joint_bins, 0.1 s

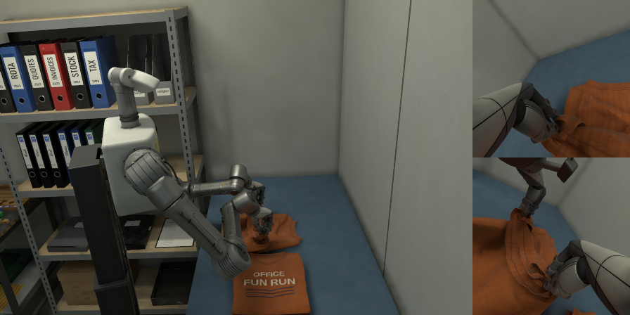R joints 31 20 -69 103 6 -69 54, 522 53 98, 0 1 -100, 87 49 0, 0, tips 17 42 135, 24 58 136, 7 58 135, -11 53 132. L joints 10 20 -27 103 -9 -84 61, 580 274 98, -1 0 -100, -87 -49 1, 1, tips 17 -39 135, 26 -55 136, 5 -57 136, -11 -52 132. Torso joints 879. Base. Camera 90 -1323 1077, 22 89 -40, 96 -27 -7

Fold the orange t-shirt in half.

130 127 129 124 131 130 127 0 128 128 128 128 128 128 128 128 128 128 128 128 131 127 128 124 129 129 128 0 128 128 128 128 128 128 128 128 128 128 128 128 128 128 128 128
